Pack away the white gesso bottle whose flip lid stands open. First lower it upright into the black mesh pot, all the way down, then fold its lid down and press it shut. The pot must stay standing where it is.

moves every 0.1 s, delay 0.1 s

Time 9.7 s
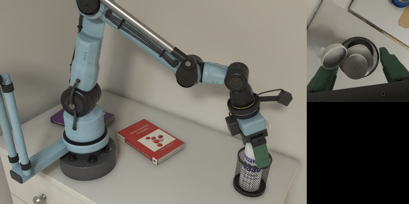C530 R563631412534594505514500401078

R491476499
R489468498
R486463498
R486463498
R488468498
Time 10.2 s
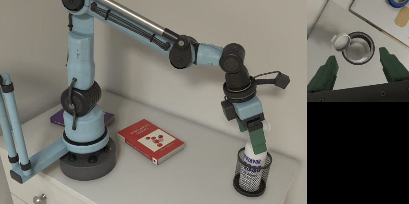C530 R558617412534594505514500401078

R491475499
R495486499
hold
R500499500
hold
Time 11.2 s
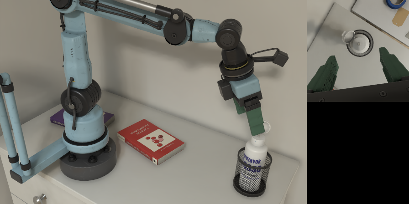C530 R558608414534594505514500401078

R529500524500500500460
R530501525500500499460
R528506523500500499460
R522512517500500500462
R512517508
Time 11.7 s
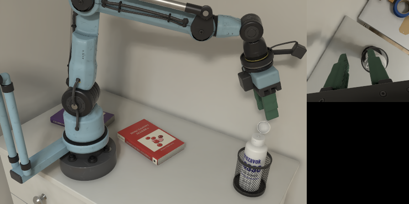C530 R572610425534594504514500401022

R502518499
R495513493
R493506491
R493498492
R494494492
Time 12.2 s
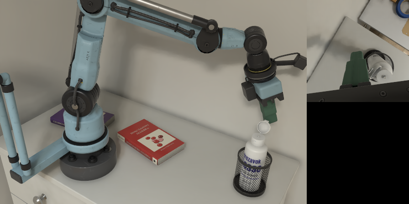C530 R572616424534594505514500401000

R493492491
R492492489
R491494488
R491498487
R492501487
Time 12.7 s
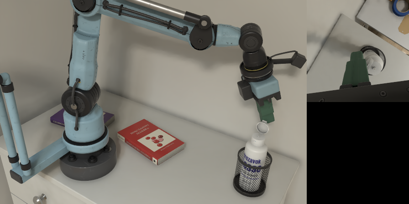C530 R568612419534594505514500401000

R493503486
R495504487
R496505489
R497506492
R498507495
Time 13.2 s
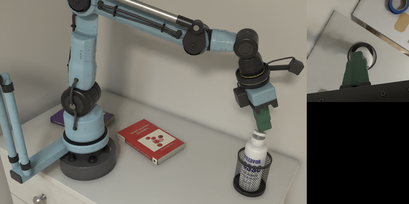C530 R565614413534594505514500401000

R499507498
R499505499
R499505500500500500500
hold
hold
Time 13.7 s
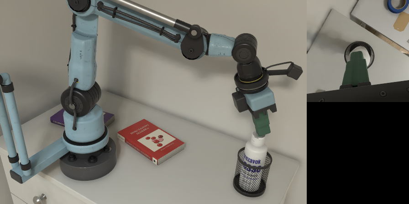C530 R565615412534594505514500401000

R500495500500500500540
R499484500500500500540
R497470499500500500540
R494462499500500500540
R491458499500500500540
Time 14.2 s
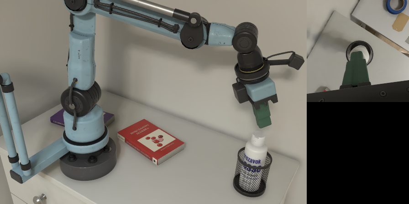C530 R564606412534594505514500401012

R490459499500500500540
R491465499500500500540
R493473499500500500540
R496484500500500500539
hold
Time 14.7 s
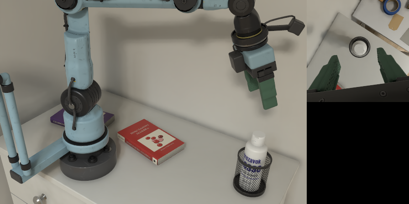C530 R560590411534594505514500401084

hold
hold
hold
hold
hold
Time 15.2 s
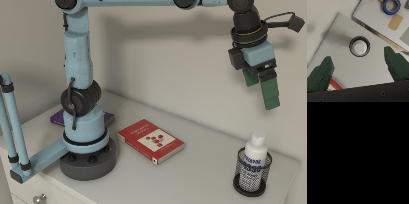C530 R560590412534594505514500401094

hold
hold
hold
hold
hold
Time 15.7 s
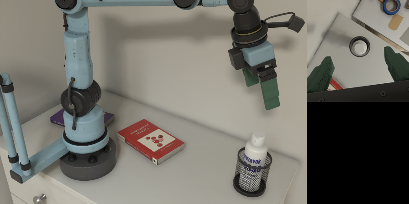C530 R560590412534594505514500401094

done
